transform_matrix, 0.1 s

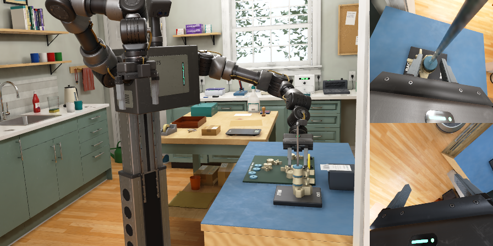R 481 -412 430, 0 0 -100, 0 100 0, 110. L 646 169 136, 36 -61 -70, -86 -52 0, 45. Base. Camera 1450 -1097 577, -74 65 -18, 67 74 -5
right matrix: -1.000 0.000 0.000 0.481 0.000 1.000 0.000 -0.412 0.000 0.000 -1.000 0.430; gripper: 0.110
left matrix: 0.365 -0.857 0.364 0.646 -0.602 -0.516 -0.609 0.169 0.710 0.003 -0.705 0.136; gripper: 0.045
base: 0.000 0.000 0.000

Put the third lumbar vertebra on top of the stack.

right matrix: -1.000 0.001 0.001 0.481 0.001 1.000 0.000 -0.412 -0.001 0.000 -1.000 0.430
left matrix: 0.366 -0.856 0.366 0.637 -0.602 -0.517 -0.609 0.182 0.710 0.003 -0.704 0.151
